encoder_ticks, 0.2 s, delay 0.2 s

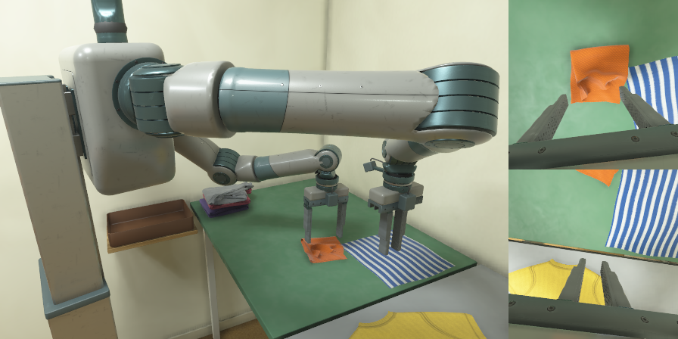R joints 93 55 -117 103 85 -65 -31, 570 -366 932, 0 0 -100, 98 -18 0, 30. L joints 44 -10 -53 70 30 -105 128, 578 -127 850, -2 0 -100, 96 -29 -2, 100. Torso joints 825. Base. Camera -124 -812 1414, 52 79 -33, 83 -55 -3
3101,2672,713,3222,3017,1311,1700,30,2552,1934,1448,2843,2394,853,3508,100,825,0,0,2048

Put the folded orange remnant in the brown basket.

3101,2672,713,3222,3017,1311,1700,30,2581,1967,1414,2861,2447,861,3310,84,825,0,0,2048
